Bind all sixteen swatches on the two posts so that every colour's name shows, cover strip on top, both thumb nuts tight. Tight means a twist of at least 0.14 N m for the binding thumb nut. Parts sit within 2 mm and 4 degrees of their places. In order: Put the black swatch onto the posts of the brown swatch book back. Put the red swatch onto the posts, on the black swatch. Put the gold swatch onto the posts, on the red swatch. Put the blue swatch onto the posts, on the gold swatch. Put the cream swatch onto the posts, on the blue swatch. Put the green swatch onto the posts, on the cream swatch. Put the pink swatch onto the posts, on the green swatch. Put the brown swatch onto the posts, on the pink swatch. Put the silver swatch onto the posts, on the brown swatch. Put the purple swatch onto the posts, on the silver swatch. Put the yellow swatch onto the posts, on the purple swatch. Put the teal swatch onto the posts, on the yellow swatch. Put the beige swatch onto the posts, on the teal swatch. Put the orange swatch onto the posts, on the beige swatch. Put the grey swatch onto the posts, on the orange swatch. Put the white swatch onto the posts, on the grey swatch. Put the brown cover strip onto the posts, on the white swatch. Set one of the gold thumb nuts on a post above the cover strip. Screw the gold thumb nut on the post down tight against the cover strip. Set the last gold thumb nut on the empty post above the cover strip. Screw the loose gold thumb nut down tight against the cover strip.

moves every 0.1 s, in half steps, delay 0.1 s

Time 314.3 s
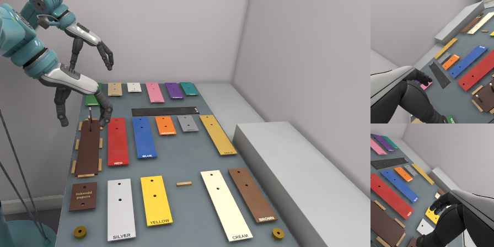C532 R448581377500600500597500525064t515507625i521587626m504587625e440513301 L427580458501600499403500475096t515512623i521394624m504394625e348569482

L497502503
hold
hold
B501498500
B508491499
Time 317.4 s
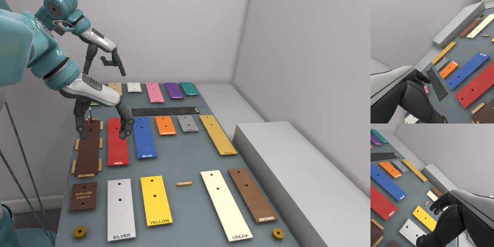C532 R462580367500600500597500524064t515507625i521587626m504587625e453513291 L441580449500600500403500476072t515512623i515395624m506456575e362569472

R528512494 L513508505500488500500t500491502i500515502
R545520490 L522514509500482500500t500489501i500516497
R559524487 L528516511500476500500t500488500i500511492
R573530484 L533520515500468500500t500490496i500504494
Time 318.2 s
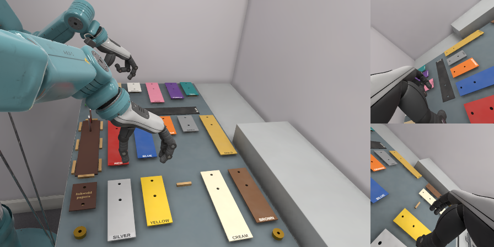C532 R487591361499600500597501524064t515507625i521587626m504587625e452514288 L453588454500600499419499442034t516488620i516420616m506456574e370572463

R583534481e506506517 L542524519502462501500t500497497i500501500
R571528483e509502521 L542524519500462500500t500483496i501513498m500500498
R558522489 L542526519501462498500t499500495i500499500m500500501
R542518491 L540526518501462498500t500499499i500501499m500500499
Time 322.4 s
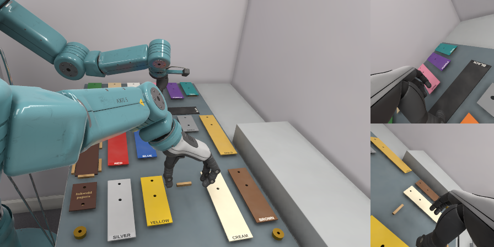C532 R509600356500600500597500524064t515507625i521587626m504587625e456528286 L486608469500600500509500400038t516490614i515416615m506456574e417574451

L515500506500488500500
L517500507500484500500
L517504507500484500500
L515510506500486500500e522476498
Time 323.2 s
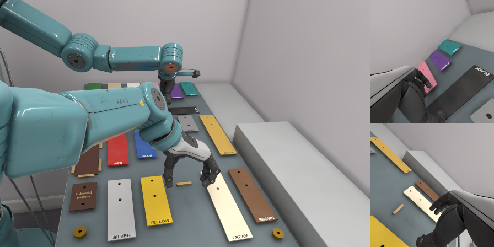C532 R509600356500600500597500524064t515507625i521587626m504587625e456528286 L491611471500600500525500403038t516490614i515416615m506456574e424566449

L500502500
hold
L501502498
L503510499
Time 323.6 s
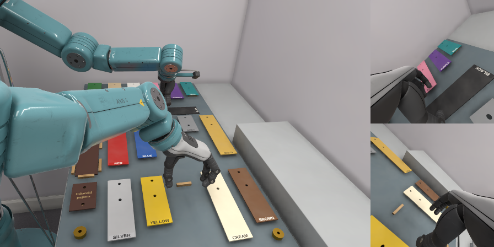C532 R509600356500600500597500524064t515507625i521587626m504587625e456528286 L491611471500600500525500403038t516490614i515416615m506456574e424566449

L504520500
L507526498e503490503
L507530498e505486504
L504526501e506490502
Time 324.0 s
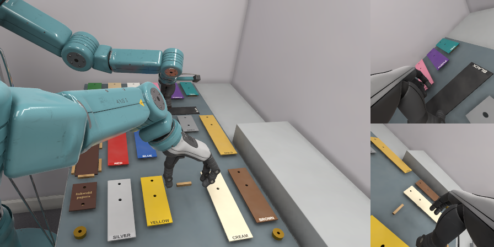C532 R509600356500600500597500524064t515507625i521587626m504587625e456528286 L492615470500600500525500403038t516490614i515416615m506456574e425564449

L503520499e503494499
L503510499e503496499
Le500498500
hold
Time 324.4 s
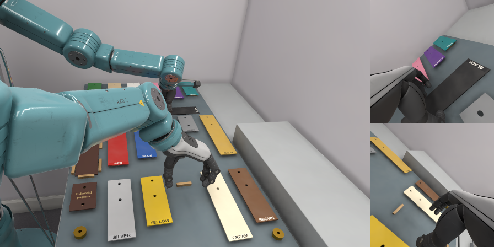C532 R509600356500600500597500524064t515507625i521587626m504587625e456528286 L492619470500600500525500403038t516490614i515416615m506456574e426563449

hold
L499502502
L499506502
L500510500
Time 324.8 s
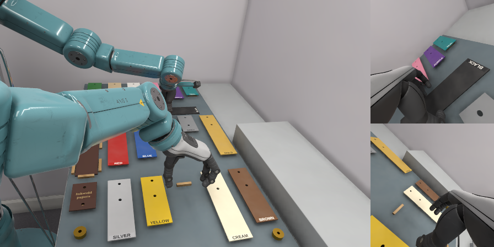C532 R509600356500600500597500524064t515507625i521587626m504587625e456528286 L492619471500600500525500403038t516490614i515416615m506456574e426563449

L500510500
L502508501
L500508500
L500508500e500494504
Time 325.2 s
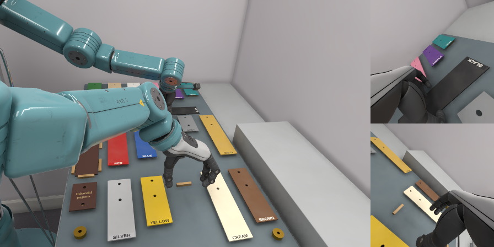C532 R509600356500600500597500524064t515507625i521587626m504587625e456528286 L492621471500600500525500403038t516490614i515416615m506456574e426562448

L500508500e502494507
L501506503e500494504
L500500500
hold
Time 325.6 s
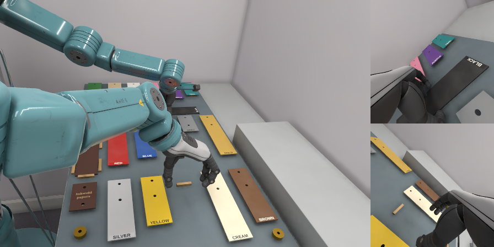C532 R509600356500600500597500524064t515507625i521587626m504587625e456528286 L492622471500600500525500403039t515490614i515417615m506456574e427561449

hold
hold
hold
Li499500500
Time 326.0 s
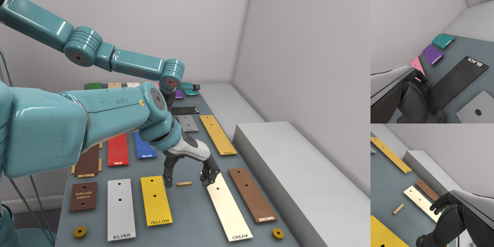C532 R509600356500600500597500524064t515507625i521587626m504587625e456528286 L492622471500600500525500403039t515490614i516416615m506456574e427561449

hold
L500504500
L500508500
hold
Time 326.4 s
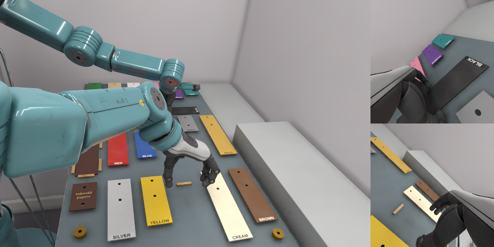C532 R509600356500600500597500524064t515507625i521587626m504587625e456528286 L492622471500600500525500403038t515490614i515417615m506456574e427561449

L500508500498500499500
Li501500500
hold
Lt500499499i501502498
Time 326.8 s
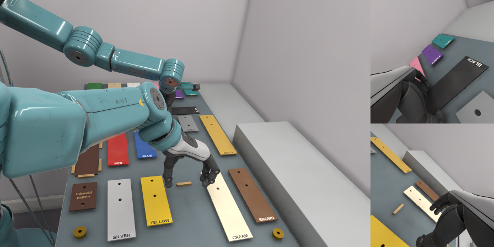C532 R509600356500600500597500524064t515507625i521587626m504587625e456528286 L492622471501600500525500403038t515490614i514416615m506456574e427561449

L498510499500500500500t501496497i501503498
L497510501t501496500i501505500m500500499
L499510504t501495499i501505499m500500497
L499510502t500495499i500505499
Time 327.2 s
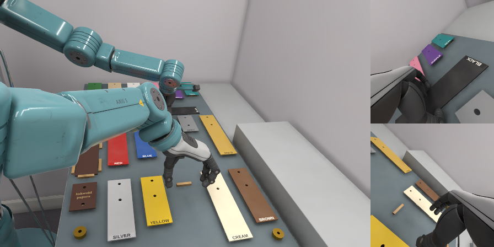C532 R509600356500600500597500524064t515507625i521587626m504587625e456528286 L492623471501600500525500403035t515488612i515419613m506456573e426562449

Lm500500497
L497510501t500496500i500502500m501500497
Lt501497500i501502500m501500497
hold
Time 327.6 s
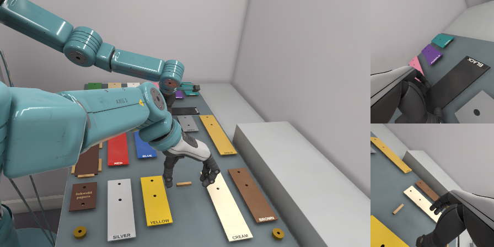C532 R509600356500600500597500524064t515507625i521587626m504587625e456528286 L493623471501600500525500403032t515486611i515422612m506456569e427561449

hold
L498504499
L498498499
L499494502
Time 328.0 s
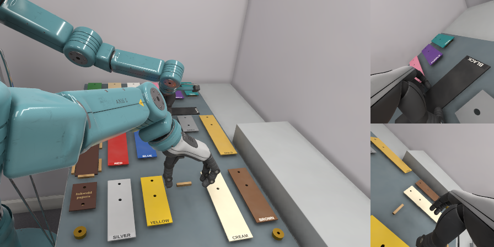C532 R509600356500600500597500524064t515507625i521587626m504587625e456528286 L492623471501600500525500403031t516485611i516422612m507456568e426562449

L499490502t500498499i500502499m500500499
L500488500t500497499i500503499
L500488500m500500498
L499488502t500496499i500504499m500499498
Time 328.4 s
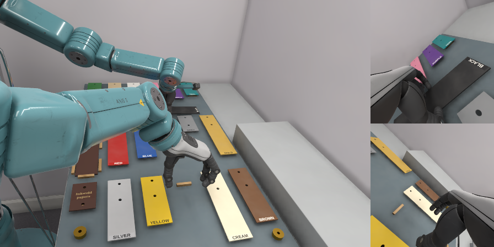C532 R509600356500600500597500524064t515507625i521587626m504587625e456528286 L492621471501600500525499403031t516485611i516422612m507456567e426562450

L500486500t500495499m500500497
L500486500m500499498
L500484500m500500498
L500482500i501505499
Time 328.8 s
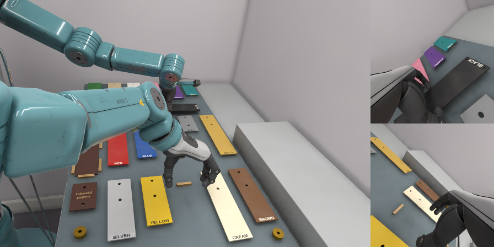C532 R509600356500600500597500524064t515507625i521587626m504587625e456528286 L492618471501600500525500403031t516485611i515422612m507455564e426562451

L500484500
L500490500e501494509
L500496500
hold
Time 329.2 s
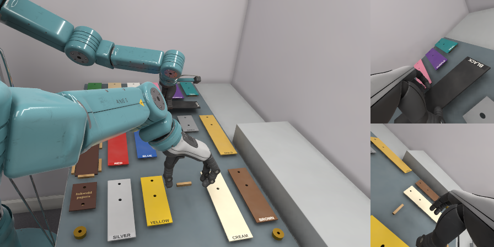C532 R509600356500600500597500524064t515507625i521587626m504587625e456528286 L492615471501600500525500403031t516485611i516422612m507456563e425562453

hold
L500488500
L499476497
L493472491500506500500
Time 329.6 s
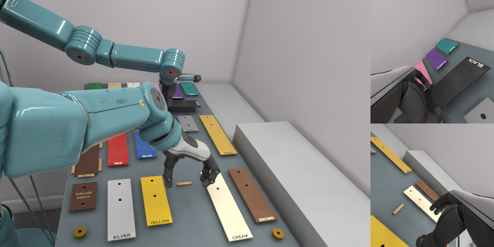C532 R509600356500600500597500524064t515507625i521587626m504587625e456528286 L492613471501600500525500403031t516485611i516422612m507456563e426562453

L486478482500514500500
L482488480500518500500
L482496480499516502500
L486498482499512502500
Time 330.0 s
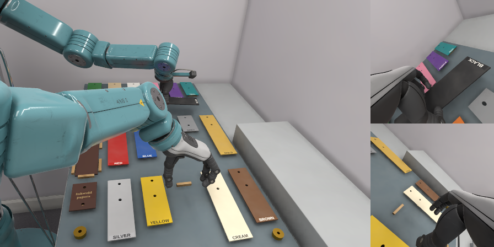C532 R509600356500600500597500524064t515507625i521587626m504587625e456528286 L489610467501600500515500401031t516485611i516422612m507456563e422566457

L490500487500508500500
L494500493500506500500
hold
hold
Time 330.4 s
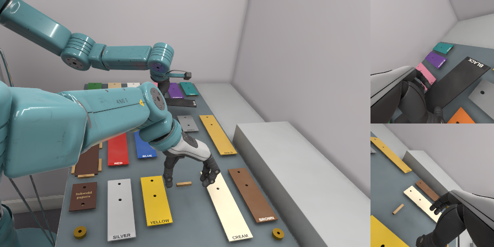C532 R509600356500600500597500524064t515507625i521587626m504587625e456528286 L487609465501600500509500400031t516485611i516422612m507456563e419569459

hold
L500502500
R500502500e499496502 Le499490497
Re498492506 L500502500e498482493
Re497488507 Le495476490
